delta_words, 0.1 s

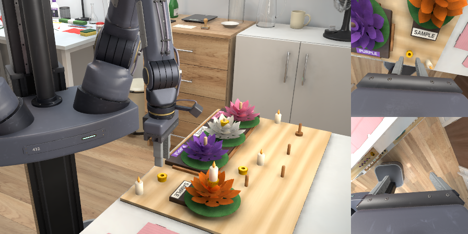R -522 303 523, 0 100 0, -87 0 -49, 110. L -33 509 856, 0 100 0, -37 0 -93, 32. Base. Camera 585, 0 42 91, 100 0 0

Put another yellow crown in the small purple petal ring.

R right 0 tipaway 0 L down 15 B500500500
